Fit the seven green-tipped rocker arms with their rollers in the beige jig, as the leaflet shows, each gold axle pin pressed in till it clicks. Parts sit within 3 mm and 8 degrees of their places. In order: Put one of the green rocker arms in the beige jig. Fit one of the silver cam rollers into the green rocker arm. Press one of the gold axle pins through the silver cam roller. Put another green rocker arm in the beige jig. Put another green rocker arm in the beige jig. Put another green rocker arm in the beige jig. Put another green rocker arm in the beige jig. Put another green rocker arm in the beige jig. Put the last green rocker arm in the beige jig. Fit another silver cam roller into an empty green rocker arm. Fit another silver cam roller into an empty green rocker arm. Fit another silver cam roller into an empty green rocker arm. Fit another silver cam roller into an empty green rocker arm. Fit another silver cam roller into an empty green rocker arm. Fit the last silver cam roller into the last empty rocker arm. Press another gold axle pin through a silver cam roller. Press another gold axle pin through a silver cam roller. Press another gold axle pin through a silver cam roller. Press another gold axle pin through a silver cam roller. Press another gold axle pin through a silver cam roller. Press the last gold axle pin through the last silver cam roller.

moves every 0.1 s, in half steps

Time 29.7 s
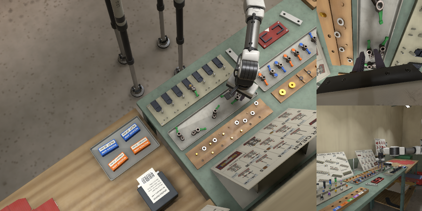C568 R564838394500600500417500556027e572776483

R500526500
R500520500
R500512500
hold
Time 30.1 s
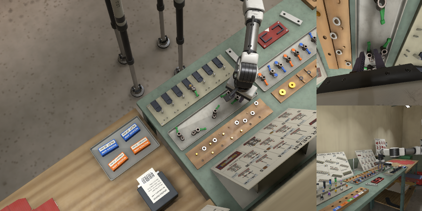C568 R565843394500600500417500556027e572778483

hold
R500500500500500500482
hold
hold
hold
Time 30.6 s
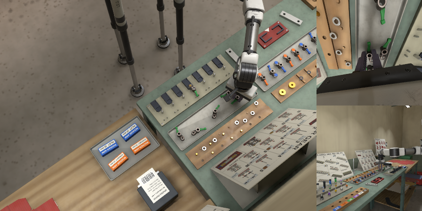C568 R565843394500600500417500556017e572778483

hold
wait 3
R500484500
R499468503
R492454512500498500500
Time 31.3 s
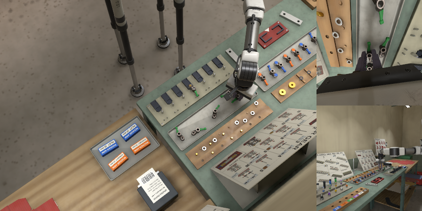C568 R564839394500600500417500556016e572777483

R481452522500490500500e503470520
R471462536500470500500
R462476546501448502500
R456492555501430502500
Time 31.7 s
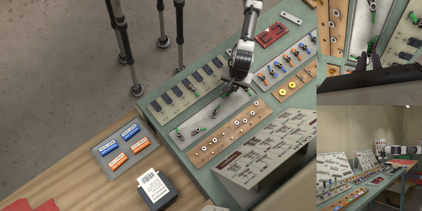C568 R558832402500600500406500533016e572773490

R455496555503418501500e502498544
R455500555502414499500e500496545
R456500555502412499500e499496543
R456502555503414501500e499500543
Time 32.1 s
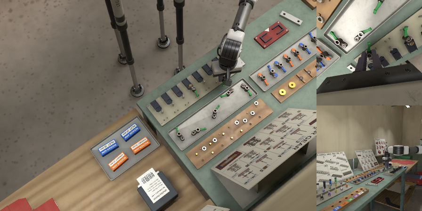C568 R549832413501600500403501475016e572772499

R459500551501420502500e496498540
R466504540501440502500
R476506528500462500500
R489506515500482500500
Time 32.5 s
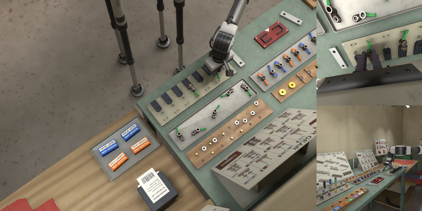C568 R543833421500600500419500441016e572773505

R496508506
hold
R499504498
hold
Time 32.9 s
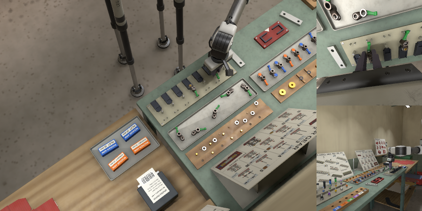C568 R543834421500600500420500441016e572773506

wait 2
R500504500
R500510500
R500518500
R500522500
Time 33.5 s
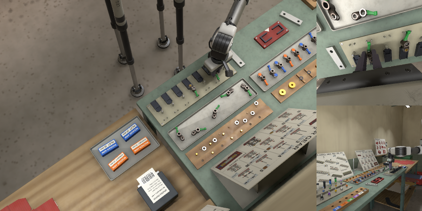C568 R543836421500600500419500441016e572774506

R500524500
R500522500
R500516500
R500510500
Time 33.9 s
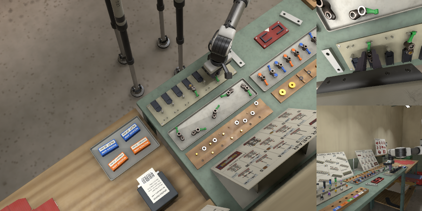C568 R543840421500600500419500441016e572777506

hold
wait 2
R500500500500500500515
R500500500500500500511
hold
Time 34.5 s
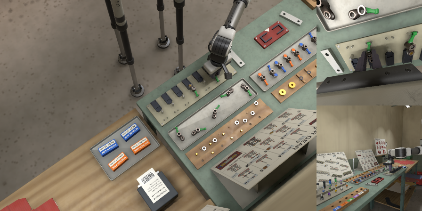C568 R543841421500600500419500441016e572777506

hold
hold
hold
R502492499
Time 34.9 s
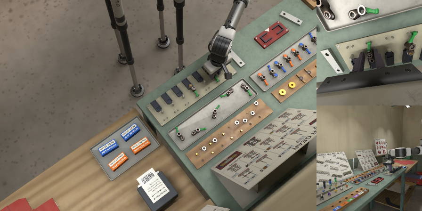C568 R543841421500600500419500441027e572777506

R506476498
R524466489
R554468473e502480489
R585480458500498500500e503482480
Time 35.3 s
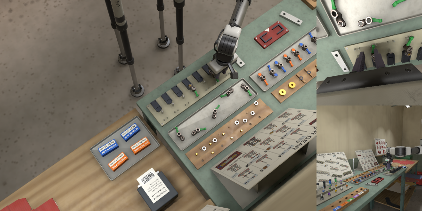C568 R550835417500600500419500441027e572775505

R601490450e504486471
R603498449500498500500
R599502450
R585504460
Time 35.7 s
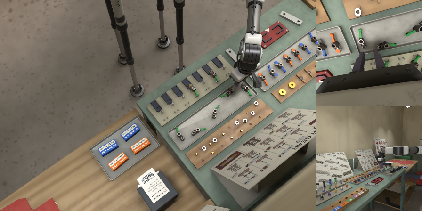C568 R567834409499600500420500440027e572773498

R562506471
R536508482499498498500
R516510492
R506508498
